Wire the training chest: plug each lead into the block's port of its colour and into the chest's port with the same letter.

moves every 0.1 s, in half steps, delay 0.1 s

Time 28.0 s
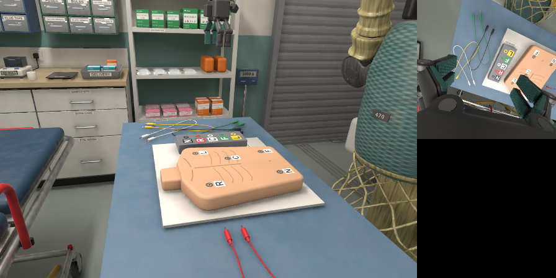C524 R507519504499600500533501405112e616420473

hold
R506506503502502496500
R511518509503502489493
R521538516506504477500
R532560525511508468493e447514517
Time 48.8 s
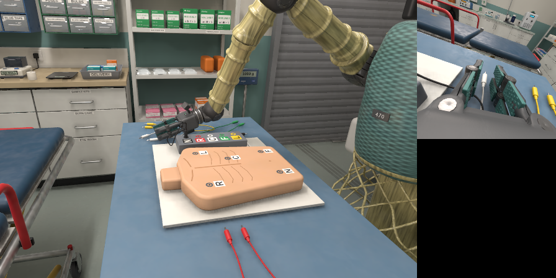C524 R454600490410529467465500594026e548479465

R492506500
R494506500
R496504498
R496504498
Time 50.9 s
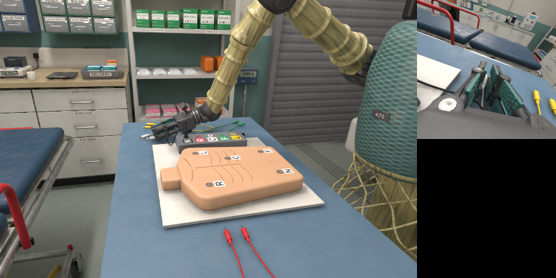C524 R452597490410530468466500594011e550477465

R510436502505516485500e557424484
R514432503505524476500
R518434505506534466500
R523438506508540459500
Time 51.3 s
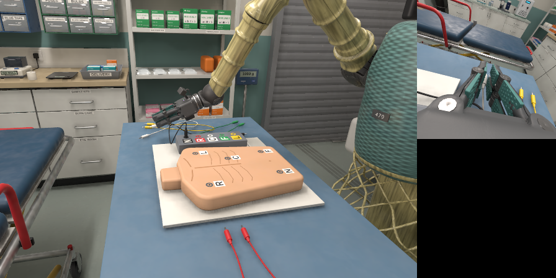C524 R455584491412546484482501598011e564460460

R524440508505542456500
R524442508501542458500
R524442508497544456500
R527444505492544455500
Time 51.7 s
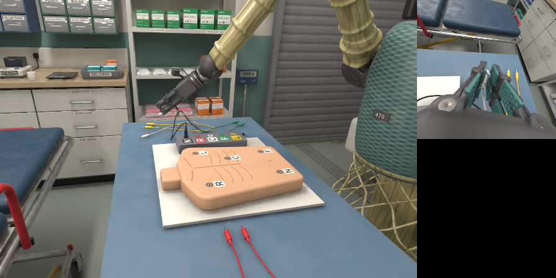C524 R460571493430571510515500599011e580442466

R531446501490544455500e521440597
R535452496485544456500e510460582
R543466487481542457500
R550476477480542459500
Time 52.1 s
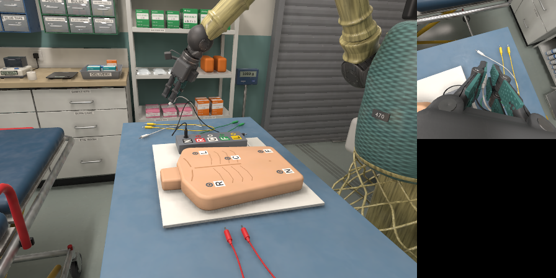C524 R468561492461590520546500589011e583432483

R556484474477544461500
R559492469472544463500
R559494469470544465500
R559494469467544468500e492494558
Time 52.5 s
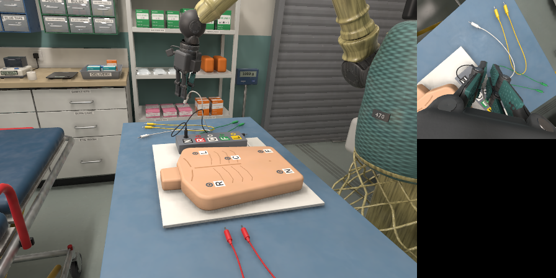C524 R481559486492599509572500569011e582430494

R559494469465544472500
R557498467465542475500
R553512471468534481500
R546528478473526487500
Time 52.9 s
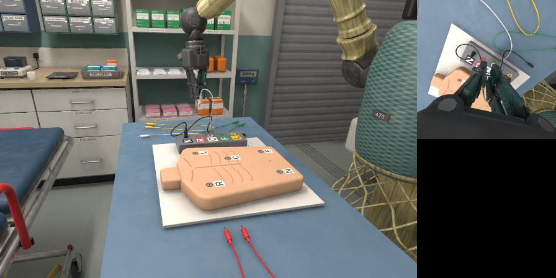C524 R493559480508598484589500545011e582428507

R539548482483518491500
R534564487492510497500e477514517
R529568489496504498500e474518502
R523560492
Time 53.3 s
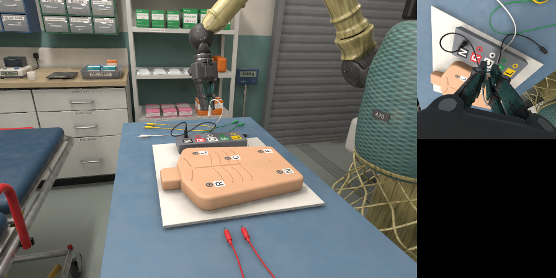C524 R501571476511596475593500537011e577431513

R516544496
R509526497
R504512499
hold
